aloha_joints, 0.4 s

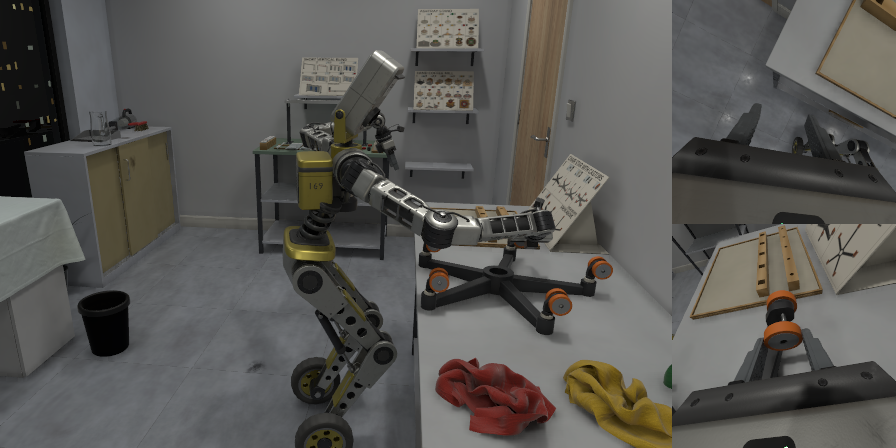R joints 60 51 -54 63 -56 75 -79, 556 -265 90, 19 82 -54, 98 -22 2, 49. L joints 84 111 -67 121 -83 82 12, 316 467 182, 37 0 -93, 0 -100 0, 62. Torso joints 315. Base. Camera -201 -1703 634, 12 94 -31, 99 -12 0
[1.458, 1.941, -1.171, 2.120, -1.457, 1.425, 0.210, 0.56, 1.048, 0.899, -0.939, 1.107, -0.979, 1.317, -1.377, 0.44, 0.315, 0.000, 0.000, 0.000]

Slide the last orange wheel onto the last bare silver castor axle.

[1.458, 1.941, -1.171, 2.120, -1.457, 1.425, 0.211, 0.56, 1.035, 0.874, -0.942, 1.101, -0.980, 1.285, -1.362, 0.35, 0.315, 0.000, 0.000, 0.000]
